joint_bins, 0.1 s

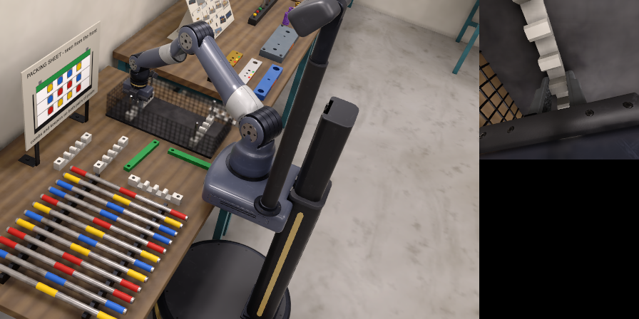R joints 20 70 58 0 52 69, 603 -201 827, 0 0 -100, -100 -1 0, 24. Torso joints 573. Base. Camera -166 1386 2137, 14 -76 -64, -91 -35 21

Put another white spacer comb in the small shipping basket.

128 128 128 128 128 128 87 128 128 128 128
